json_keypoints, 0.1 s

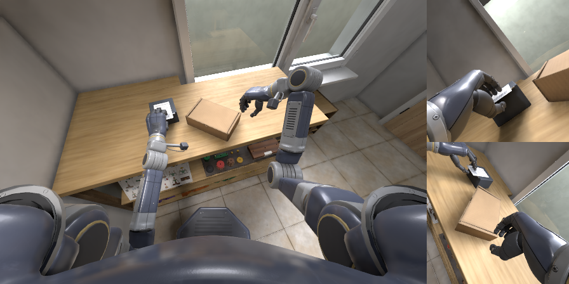R 529 -147 934, 4 5 -100, 65 76 7, 26, tips 15 26 124, 21 67 125, 4 68 125, -13 68 122, -27 70 109. L 536 220 880, 76 11 -64, -63 -9 -77, 25, tips 15 -27 124, 21 -68 126, 4 -67 125, -12 -67 122, -27 -69 109. Base. Head 0 58. Camera 102 0 1377, 53 0 -85, 0 -100 0
{"right": {"points": [524.0, -153.3, 1053.5, 514.1, -164.6, 932.2, 544.1, -129.5, 935.3], "thumb": [15.0, 26.2, 124.3], "index": [21.2, 67.5, 125.0], "middle": [3.6, 67.6, 124.8], "ring": [-12.7, 68.3, 121.6], "little": [-27.0, 70.4, 109.2]}, "left": {"points": [445.1, 206.5, 957.2, 522.1, 218.1, 863.2, 550.5, 222.4, 897.7], "thumb": [15.4, -27.2, 124.1], "index": [20.9, -67.6, 125.5], "middle": [3.9, -66.6, 125.4], "ring": [-12.4, -66.8, 121.8], "little": [-27.3, -69.0, 109.4]}, "base": [0.0, 0.0, 0.000], "head": [0.001, 1.012]}

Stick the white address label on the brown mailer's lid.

{"right": {"points": [524.1, -153.4, 1053.3, 514.2, -164.6, 932.1, 544.0, -129.6, 935.2], "thumb": [14.9, 26.6, 124.3], "index": [21.2, 67.7, 125.0], "middle": [3.7, 67.8, 124.9], "little": [-27.1, 70.5, 109.3]}, "left": {"points": [450.0, 208.5, 957.6, 527.4, 220.3, 864.2, 554.9, 224.4, 897.5], "thumb": [15.4, -28.8, 124.0], "index": [20.9, -66.1, 125.5], "middle": [3.9, -65.4, 124.7], "ring": [-12.4, -66.6, 121.8], "little": [-27.3, -68.7, 109.4]}, "head": [-0.002, 1.010]}
